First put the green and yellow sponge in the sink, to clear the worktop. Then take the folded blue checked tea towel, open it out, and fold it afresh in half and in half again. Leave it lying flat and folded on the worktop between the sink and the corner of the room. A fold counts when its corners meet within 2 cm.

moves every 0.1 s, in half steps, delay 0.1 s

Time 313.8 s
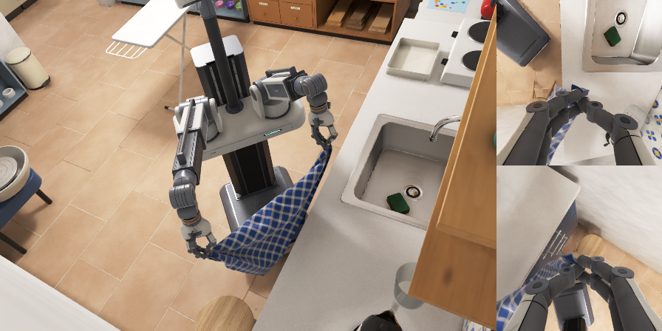C551 R415779385504596473401501489000t500497645i512506646m488503645e408728425 L522779484510597480586481453000t500507645i512496646m488496647e505733516

R572518466488500492500 L566500466
R580522463486500492500 L574500463501500498500
R583520462485498493500 L576500462499500497500
R583520462485498493500 L574500463502500496500
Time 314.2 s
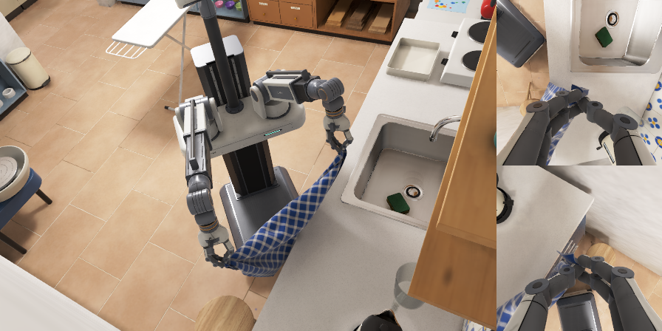C551 R432784377509593464401505488000t500497645i512506646m488503645e421734422 L538779476511598481586481453000t500507645i512496646m488496647e519732506

R582522464486498492500 L572500462
R579526465486500492500 L574500463
R578530467486500492500 L574502461499500497500
R577536469484498491500 L574502463500500496500
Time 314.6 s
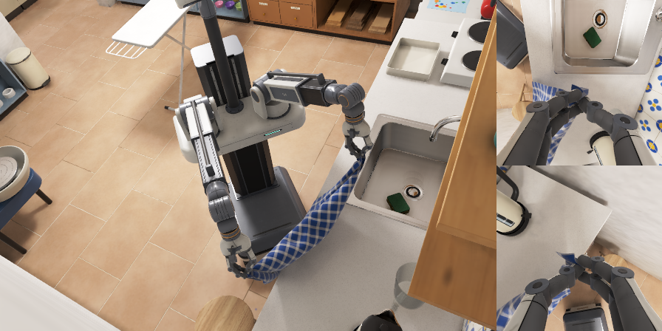C551 R449789369514589456401509487000t500497645i512506646m488504645e433741419 L553780468512598482586481453000t500507645i512496646m488496647e532731497

R574542472484494493500 L572502462
R572548475482494492500 L571502464
R569554478482494492500 L570504466501498498500
R567558482482494492500 L570504466
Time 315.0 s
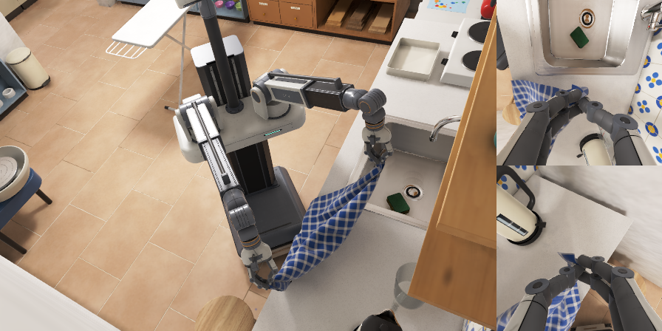C551 R463798363519583448402512483000t500497645i512506646m488504645e440750418 L567782461513598482586480453000t500507645i512496646m488496647e542731491

R563560482482492492500 L570504466
R561566486480492491500 L571506464499500497500
R553572489482492492500 L568506465
R545578496489494495500 L551506475501500498500
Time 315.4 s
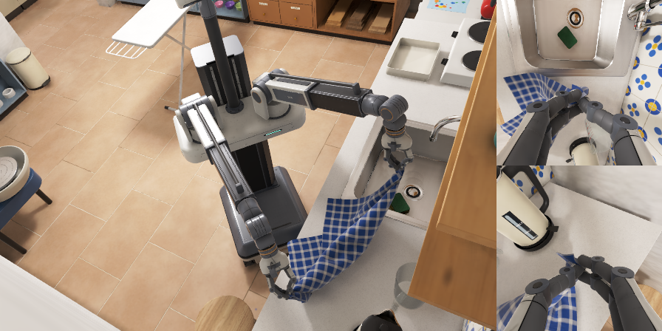C551 R478814359527574438404515476000t500498645i512506646m488504645e450770420 L583784452514598483586479454000t500507645i512496646m488496647e558732480

R537582501496494500500 L530504487
R527586508499494502500 L516504494
R518586513499492502500 L513506495500500500500
R514582513499494502500m500479488 L513506495
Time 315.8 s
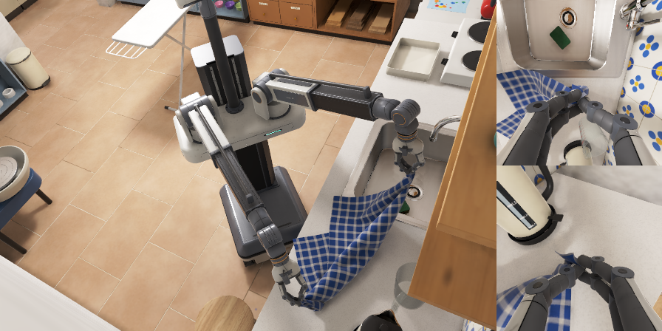C551 R484830360529573438405514472000t500498645i512506646m488504646e454782420 L588785450514598484586480454000t500507645i512496646m488496647e563732478

R512574512499494502500 L513504495502500501500
R509556510499496502500 L510502498
R505540509499498502500 L507500499
R502518505
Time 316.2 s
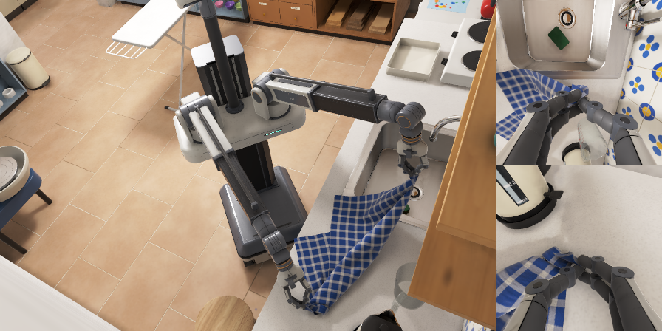C551 R486844362530573439406513468000t500498645i512506646m488504646e455795421 L591787448514598485586481453000t500507645i512496646m488496647e566734476

hold
R497496501500498500500
hold
R497496501500500500500
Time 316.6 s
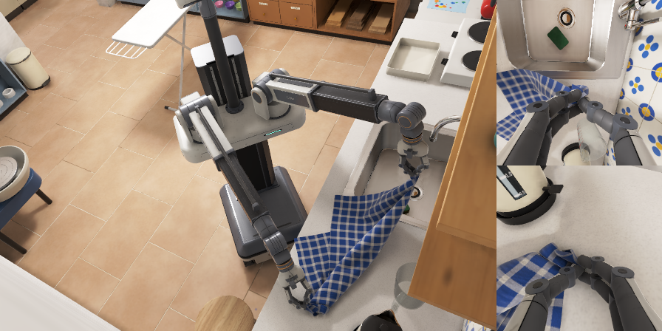C551 R487846362531573439406512468000t500498645i512506646m488504646e456797422 L591787448514598485586481453000t500507645i512496646m488496647e566734476

hold
hold
R499498502
hold
L497496501
R497498501
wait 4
Rt500522485i500482491m500483491
Rt500503495i500499497m500500497
Rt500479501i500518501m500520501
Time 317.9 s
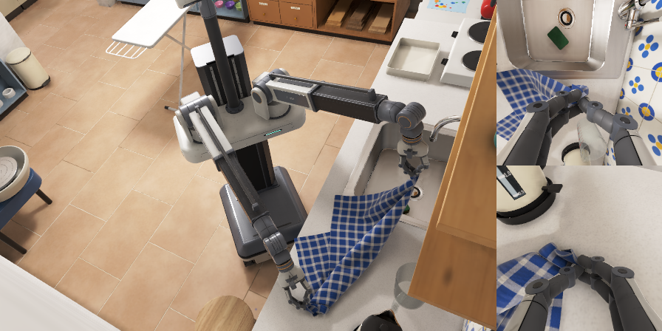C551 R486846362530573439406512468000t500498644i512506646m488504646e456797422 L591787448514598485586480453000t500507645i512496646m488496647e566734476

Rt500471501i500524501m500524501
Rt500469501i500527501m500528501
Rt500483500i500515500m500516500
Rt500494500i500506500m500507500
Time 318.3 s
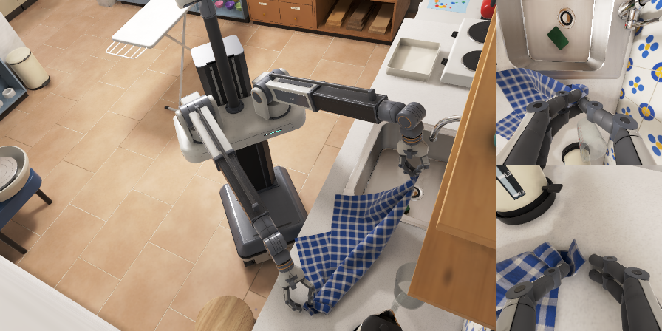C551 R486846362530573439406512468035t500473645i512525647m488524646e456798422 L591787448514598485586480453000t500507645i512496646m488496647e566734476

hold
hold
Rt500501500
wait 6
R492478514505498504500 L490498493
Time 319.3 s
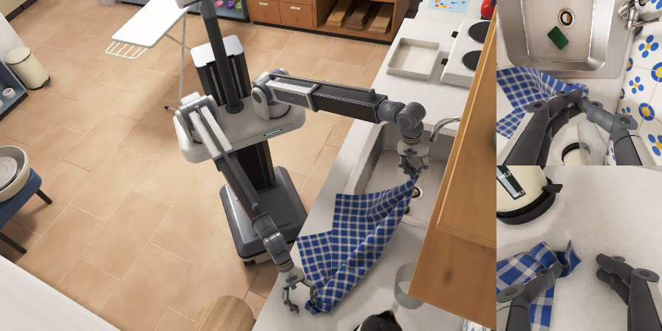C551 R486846362530573439406512468047t500468645i512531647m488532646e456798422 L591787448514598485586480453000t500507645i512496646m488496647e566734476

R485456528513496510500 L484502482
R479432547519494515500 L476504470
R479422563527490519500 L471506461499502502500
R486426579528486521500 L471506461
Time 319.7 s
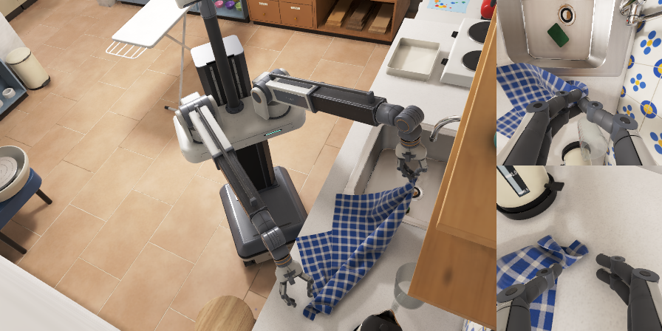C551 R483837369526581447406508466047t500468645i512531647m488532646e455783424 L588788443514598485586481453000t500507645i512496646m488496647e563735470

R501438590527480523500 L476506470497500501500
R520458599525474522500 L484502482
R535476603523470521500 L491500491
R541488604520470518500 L494500493
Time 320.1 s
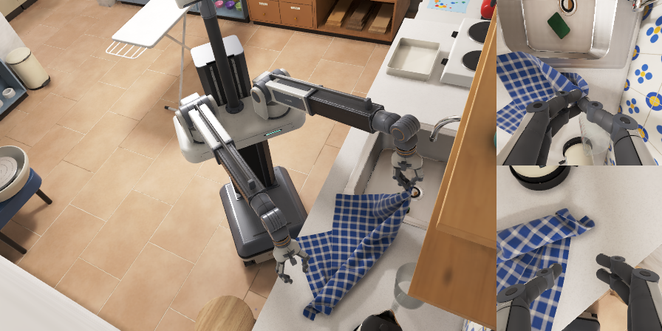C551 R484826388519592466412501453047t500468645i512531647m488532646e461770431 L584789438513598484586481453000t500507645i512496646m488496647e560736467

R543490605520470518500 L494500495498500499500
R544492603520470518500 L494498495
R547496602520470518500 L493498497
R549500601519470517500 L494498495498500499500
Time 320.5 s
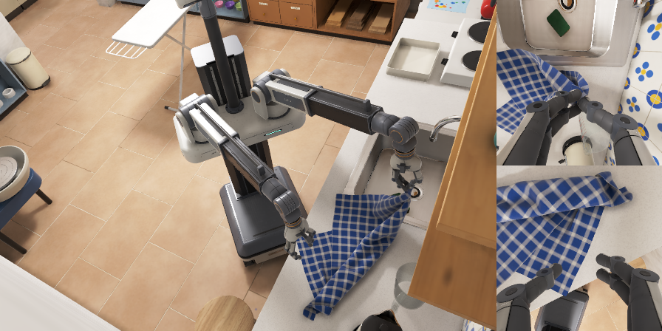C551 R492825407513597481422498437047t500468645i512531647m488532646e469767439 L583790436513598483586480454000t500507645i512496646m488496647e560736466

R553504598517470516500 L493498497
R558510596512470512500
R562518591508470506500
R566524588505470504500 L499496502
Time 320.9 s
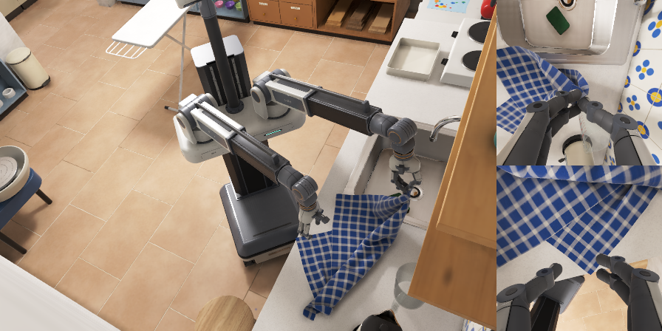C551 R503827427505600493438498422047t500468645i512531647m488532646e482767449 L582790435514597482586480454000t500507645i512496646m488496647e559737466

R567526585505470504500
R568528583503472503500
R566528582503472503500
R562526578503474503500
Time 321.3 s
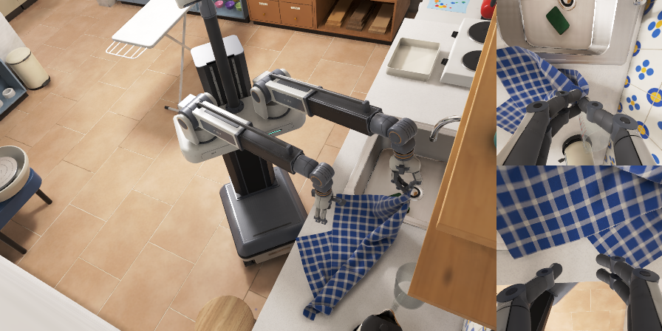C551 R517832445503600497456498410047t500468645i512531647m488532646e496772462 L583790435513597482586480454000t500507645i512496646m488496647e559737465

R557524569504476502500
R544518553504482502500
R530512540504486502500
R514504522
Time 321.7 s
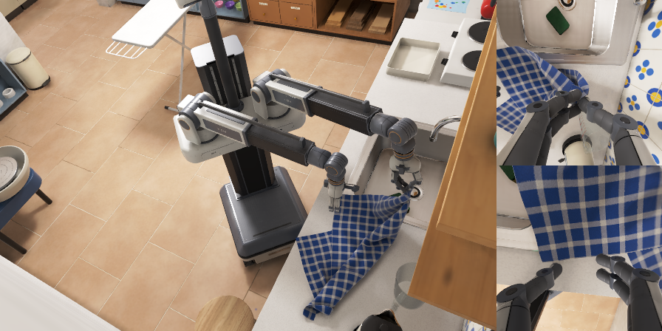C551 R529838459500600500472500404047t500468645i512531647m488532646e508777474 L583790435513597482586480454000t500507645i512496646m488496647e559737465

hold
hold
hold
hold
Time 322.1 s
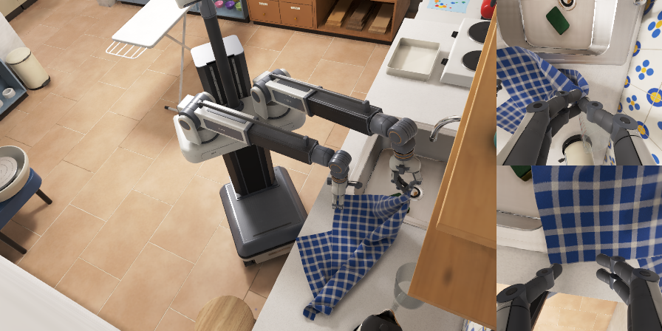C551 R531839461500600500474500403047t500468645i512531647m488532646e509777474 L583790435513597482586480454000t500507645i512496646m488496647e559737465

R503534503497496501500
R507566508496492500500t500504500i500496500m500497500
R507556508t500501500i500499500m500498500
Rt500506499i500495499m500495499
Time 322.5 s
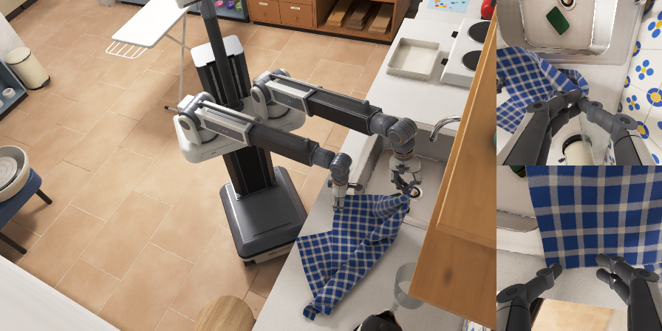C551 R532846462500600499477499403046t500468645i512531647m488531646e510783475 L583790435513597482586480454000t500507645i512496646m488496647e559737465

Rt500499500i500501500m500500501
Rm500501500
R497498501
Rm500501500
hold
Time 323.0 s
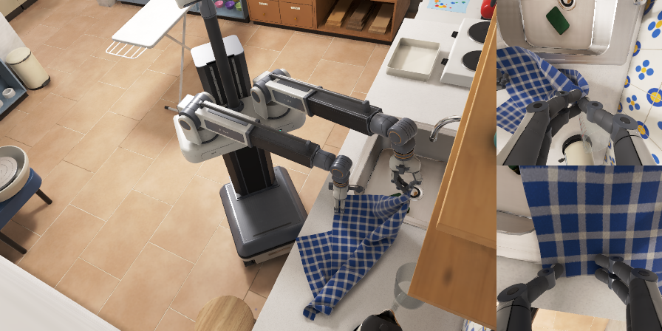C551 R532849462500600498478498403044t500469645i512530647m488530646e510786476 L583790435513597482586480454000t500507645i512496646m488496647e559737465

R497500503
hold
hold
Rt500500501
hold
R497500501t500499501
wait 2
Rt500505500i500495500m500495500
hold
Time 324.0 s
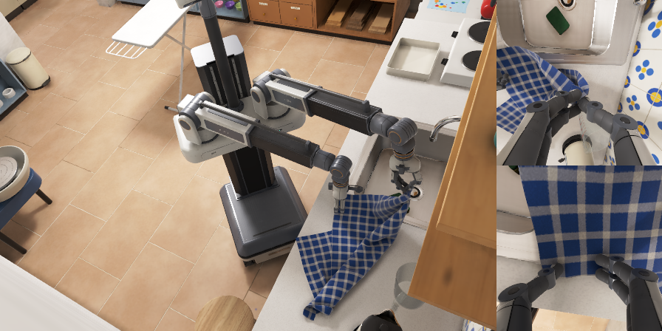C551 R532849462500600499478499403044t500469646i512530647m488530646e510786476 L582790435513597482586480454000t500507645i512496646m488496647e559737465

Rt500505500i500495500
Rt500505500i500495500m500495500
Rt500505500i500495500m500495500
Rt500505500i500495500
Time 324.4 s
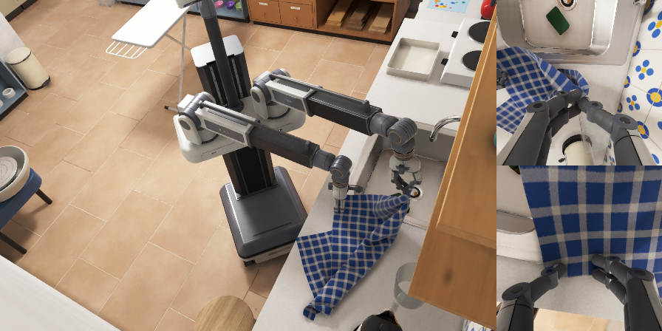C551 R532849462500600499478499403034t500474645i512525647m488525646e510786476 L582790435513597482586480454000t500507645i512496646m488496647e559737465

Rt500505500i500495500m500495500
Rt500505500i500495500m500495500
Rt500505500i500495500
Rt500505500i500495500m500495500
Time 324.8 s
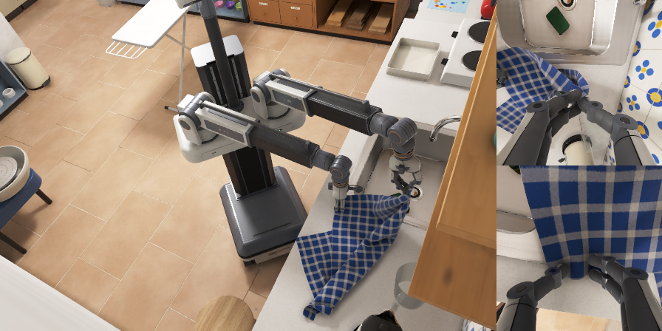C551 R532849462500600499478499403023t500479645i512519647m488520646e510786476 L582790435513597482586480454000t500507645i512496646m488496647e559737465

Rt500505500i500495500m500495500
R500500500t500504500i500495500
Rt500504500i500495500m500495500
Rt500504500i500495500m500495500
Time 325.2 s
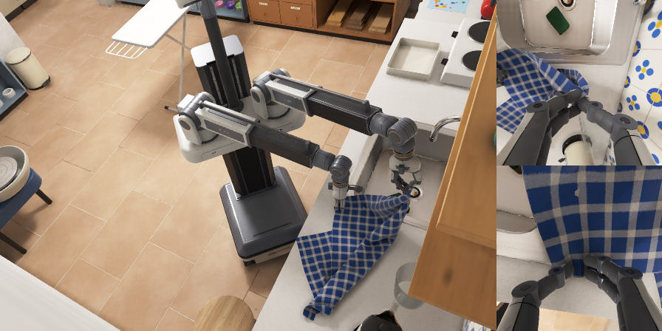C551 R532849462500600499478499403013t500484645i512513647m488515647e510786476 L582790435513597482586480454000t500507645i512496646m488496647e559737465

Rt500504500i500495500m500495500
R497498501t500504500i500495500m500495500
R497500501t500504500i500495500m500495500
Rt500504500i500495500m500495500
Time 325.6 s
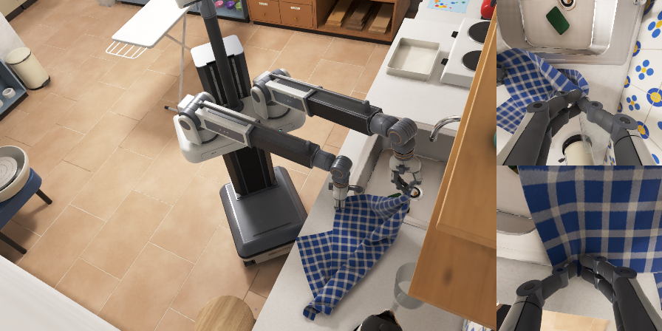C551 R532849462500600498478499403002t500489645i512508647m488509647e510786476 L583790435513597482586480454000t500507645i512496646m488496647e559737465

Rt500505500i500494500m500494500
Rt500506499i500494499m500494499
R497502503t500501499i500494499m500493499
Rt500512494i500490495m500490495
R498500504t500523487i500481490m500481490
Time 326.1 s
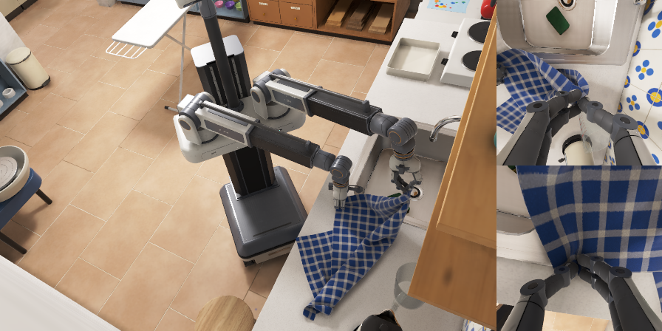C551 R532849462500600498478498403000t500490647i512506648m488507648e510786476 L582790435513597482586480454000t500507645i512496646m488496647e559737465

R499500502t500533480i500475485m500475485
R499500502
Rt500528482m500478487
R497500501
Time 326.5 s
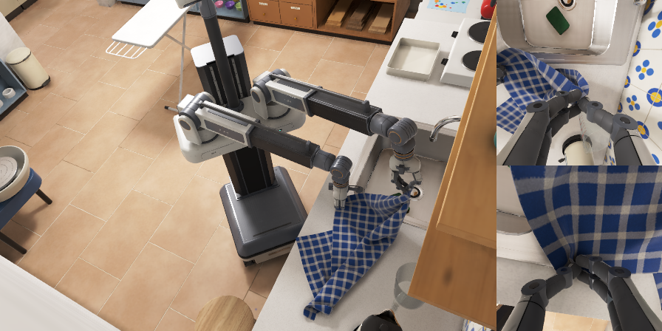C551 R532849462500600498478498403000t500495644i512503647m488503646e510786476 L583790435513597482586480454000t500507645i512496646m488496647e559737465

hold
R497500501497500501500
hold
hold
hold
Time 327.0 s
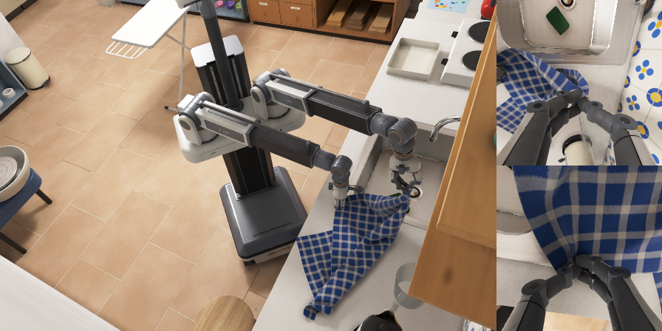C551 R532849462499600497478497403000t500495644i512503647m488503646e511786476 L583790435513597482586480454000t500507645i512496646m488496647e559737465

hold
hold
R497500501498500499500
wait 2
R499502502
R499500502
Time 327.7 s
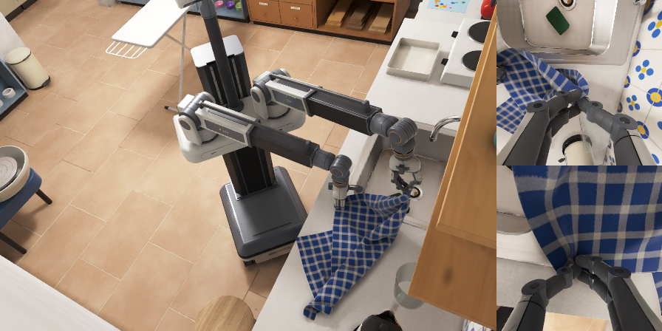C551 R532849462500600497478497403000t500495644i512503646m488503646e510786477 L582790435513597482586480454000t500507645i512496646m488496647e559737465

hold
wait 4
R495490498500496500500
R489480495502494501500
R484464493502490501500
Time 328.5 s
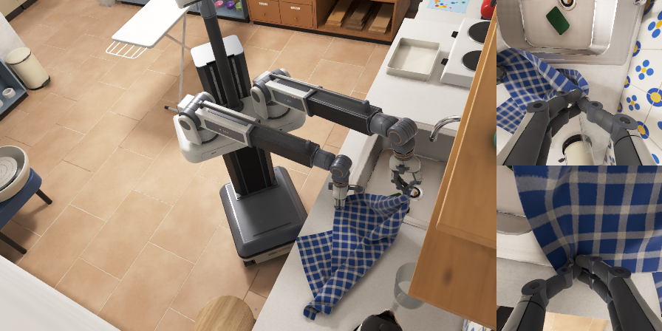C551 R532849462500600497479497402000t500495644i512503646m488503646e510786477 L582790435513597482586480454000t500507645i512496646m488496647e559737465

R482454492503488499500
R481450489503488499500
R481456489504488502500
R486464492502490501500
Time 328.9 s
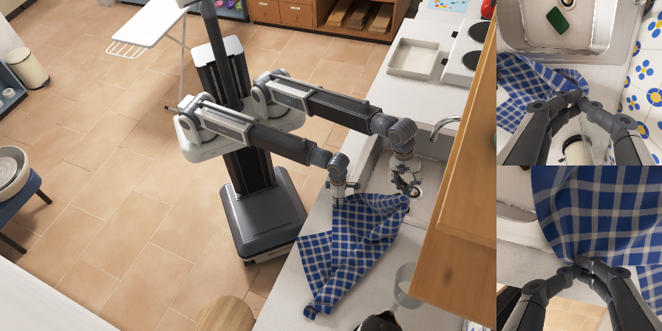C551 R528840460500600499487499401000t500495644i512503646m488503646e507778473 L583790435513597482586480454000t500507645i512496646m488496647e559737465

R491474496502492501500
R494484499
hold
R497496501
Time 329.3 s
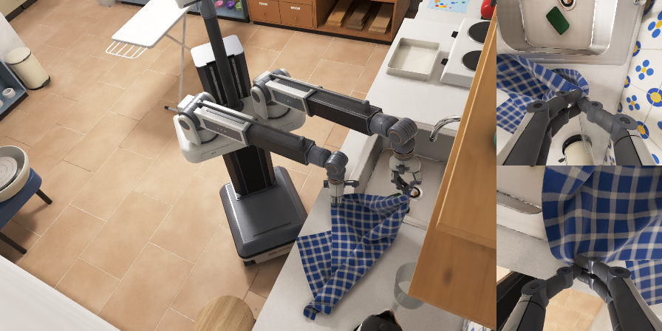C551 R527836459499600500492500400000t500495644i512503646m488503646e506775472 L583790435513597482586480454000t500507645i512496646m488496647e559737465

hold
hold
R487482494497498497500 L496488500496502498500
R473462486495496496500 L491476500494502495500
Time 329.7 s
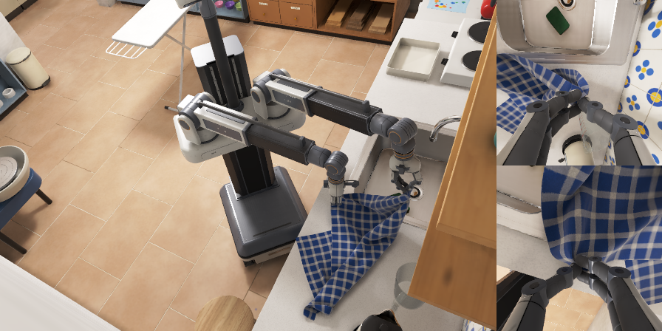C551 R527836458499600500492500400000t500495644i512503646m488503646e506775472 L583790435513597482586480454000t500507645i512496646m488496647e559737465

R457440479494492495500 L486462498490502493500
R446426474492490494500 L482454496487500490500
R441418469490490493500 L483450494485502489500
R440416467490490493500 L483448494485502489500
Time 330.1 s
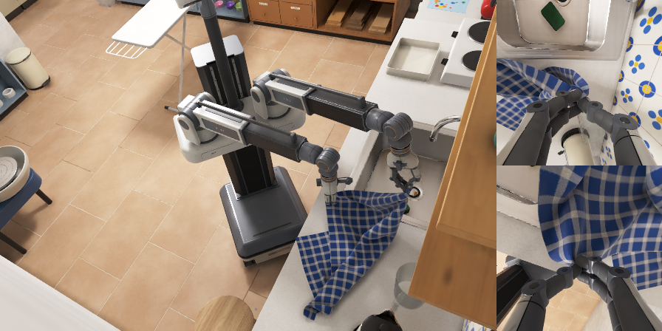C551 R518824453504600495497495400000t500495644i512503646m488503646e494763471 L580783434519595475584471455000t500507645i512496646m488496647e553731469

R442416468490488493500 L483450494486502492500
R441416469490488493500 L483448494484502491500
R441418469489490495500 L483450494485502489500
R443418470489490495500 L483450494485502489500
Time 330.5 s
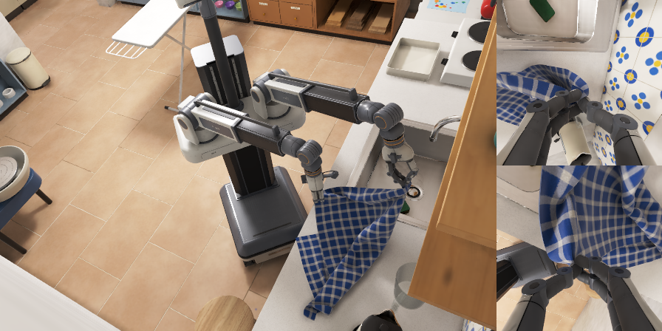C551 R508809447509599489504489401000t500495644i512503646m488503646e484753469 L578774432524591466582463457000t500507645i512496646m488496647e549727472

R445416467490488493500 L485450493485502489500
R447416466490488493500 L486450492484502491500
R452416461487490494500 L484448491484502491500
R455416458484492493500t500526483 L485448489483502488500
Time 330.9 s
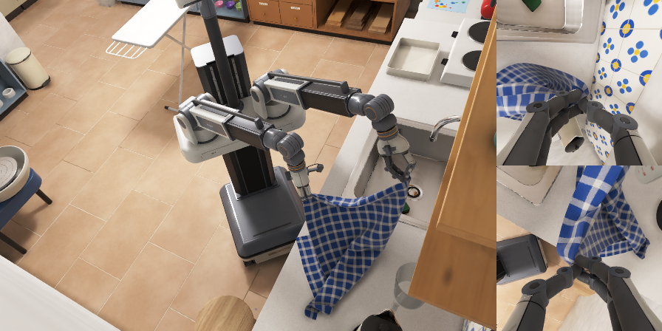C551 R496790438515597482512480403000t500495644i512503646m488503646e469737466 L575763430530584455578451461000t500507645i512496646m488496647e542721477

R459414455477494492500 L484444486482502487500
R463414455472496490500 L484444486480502487500
R468416453468498488500 L485442485477502488500
R474416451468498488500 L488442484477504488500
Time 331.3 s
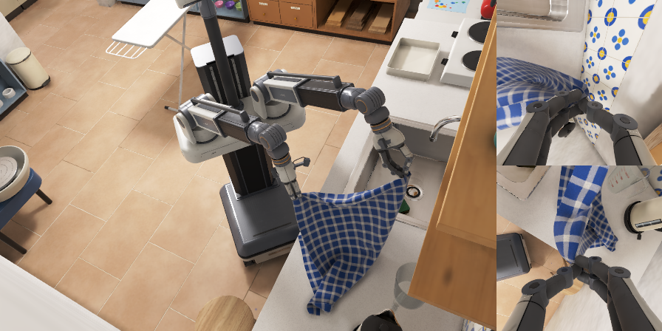C551 R489773428522592467514464408000t500495644i512502646m488503646e459726466 L572752426537575444573440467000t500507645i512496646m488496647e537717480

R475416449469498491500 L487442481477504488500
R475416447469498491500 L487442479478504486500
R475416447468498488500 L487444479480502487500
R475416447468498488500 L487444479480502487500
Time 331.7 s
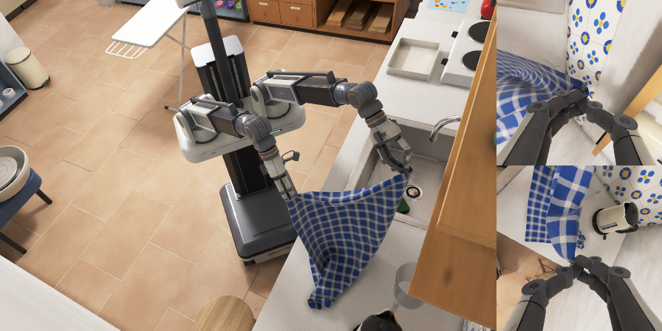C551 R484756417529581449512444418000t500495644i512502646m488502646e452717466 L570740422541562433566429475000t500507645i512496646m488496647e532714482

R475418447470498489500 L489444480477504488500
R475416447468498488500 L489444480477504488500
R476418446468498488500 L487444479477502488500
R476418446467498490500 L486444476478502486500
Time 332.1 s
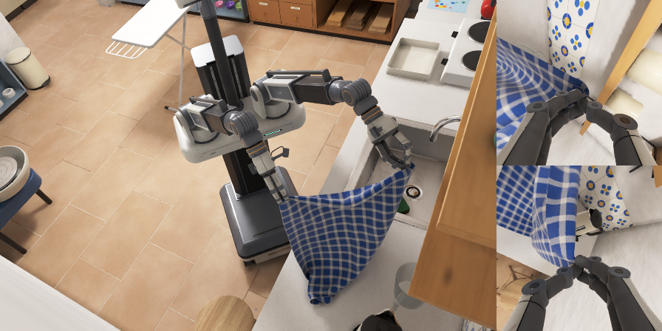C551 R480741406536567435508429430000t500495644i512502646m488502646e447713464 L569731417544549425560422484000t500506644i512496646m488496647e530713482

R480420443467500490500 L487444475480504487500
R480422441467500490500 L491444472480504487500
R484424438465502491500 L490440469477504488500
R483424435464502493500 L487440466477504488500
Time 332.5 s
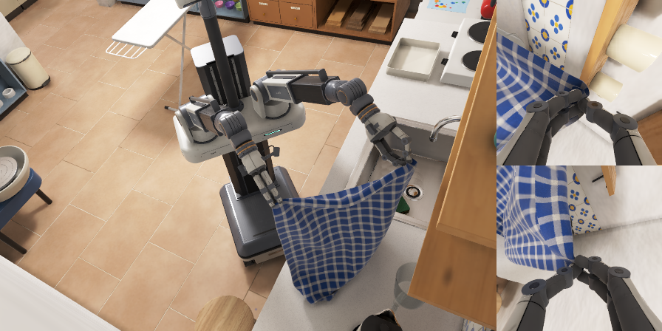C551 R476722392541546421502413450000t500495644i512502646m488502646e440707458 L566718410546531417551414496000t500506644i512496646m488496647e527711480

R486426434464504493500 L488440464478504486500
R488428433464504493500 L488440462480504487500
R489434436466504493500 L490444465479504488500
R490442443468502492500 L490450469481504489500
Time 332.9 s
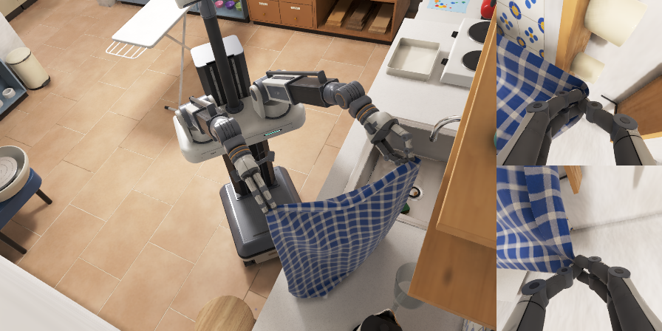C551 R474709379541526412497405470000t500495644i512502646m488502646e439706452 L565707403546516413544411507000t500506644i512496646m488496647e526709476

R491452457475502493500 L493462477486504492500t500473483
R493464471482502496500 L496470485490502493500
R497480488 L496482494
R498492499
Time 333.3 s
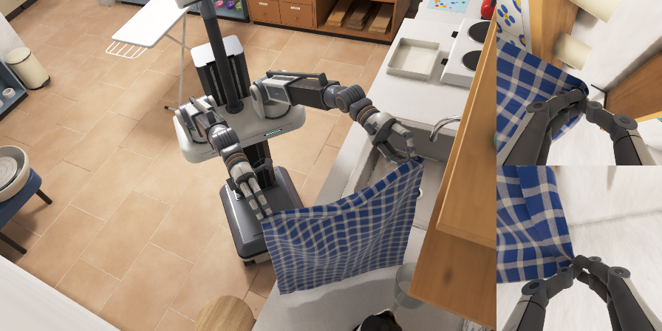C551 R472698368540508409493401488000t500495644i512502646m488502646e439706444 L563698397545504411539409515000t500506644i512496646m488496647e526708471

R498496504498500499500 L498496504
hold
hold
hold
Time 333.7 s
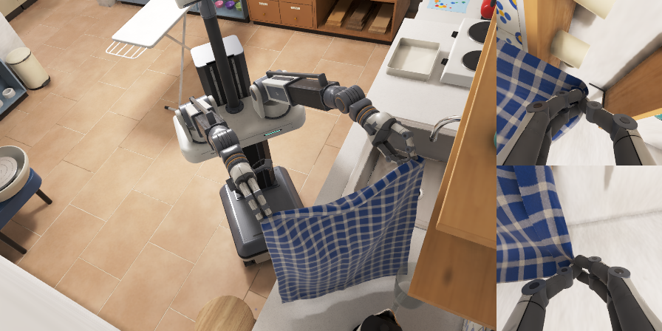C551 R472698368540507409493401489000t500495644i512502646m488502646e439706444 L563698397545504411539409516000t500506644i512496646m488496647e526708471

hold
hold
hold
hold
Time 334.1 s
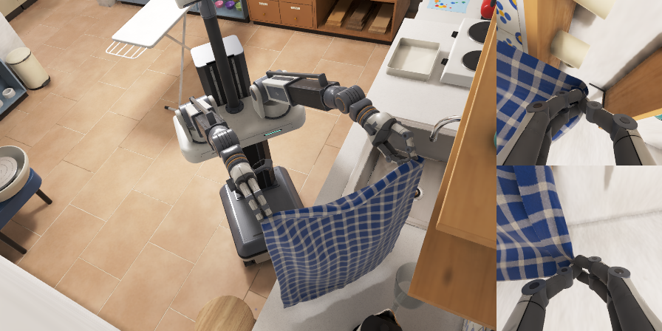C551 R472698368540507409493401489000t500495644i512502646m488502646e439706444 L563698397545504411539409516000t500506644i512496646m488496647e526708471

hold
hold
hold
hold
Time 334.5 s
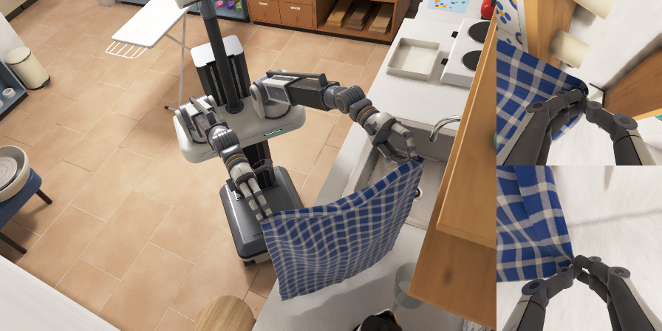C551 R472698368540507409493401489000t500495644i512502646m488502646e439706444 L563698397545504411539409516000t500506644i512496646m488496647e526708471

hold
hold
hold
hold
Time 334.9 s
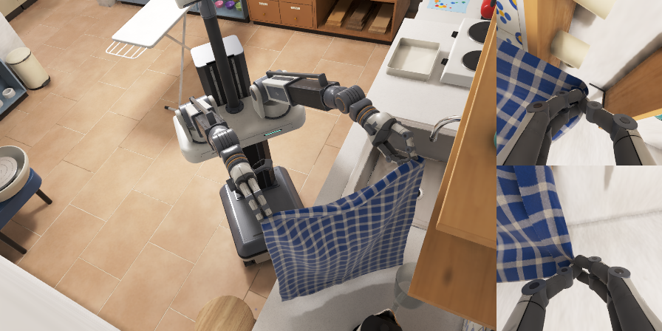C551 R472698368540507409493401489000t500495644i512502646m488502646e439706444 L563698397545504411539409516000t500506644i512496646m488496647e526708471

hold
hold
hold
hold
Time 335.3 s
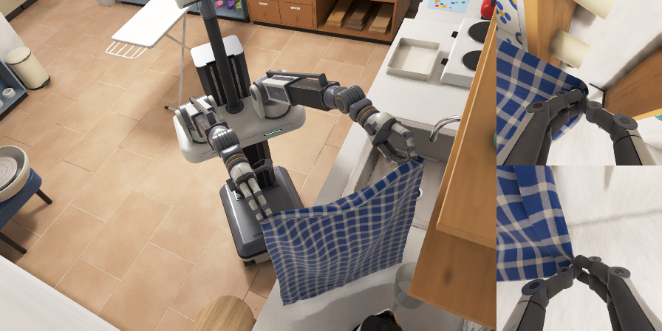C551 R472698368540507409493401489000t500495644i512502646m488502646e439706444 L563698397545504411539409516000t500506644i512496646m488496647e526708471

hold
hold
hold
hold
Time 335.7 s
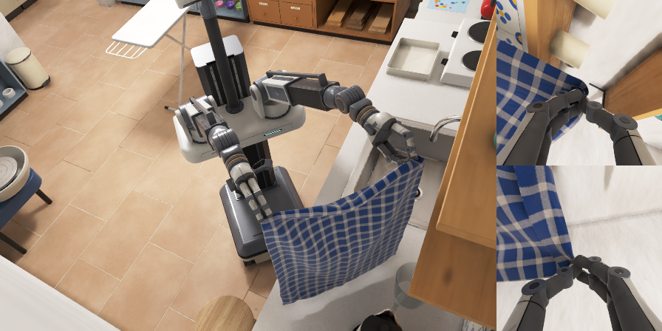C551 R472698368540507409493401489000t500495644i512502646m488502646e439706444 L563698397545504411539409516000t500506644i512496646m488496647e526708471

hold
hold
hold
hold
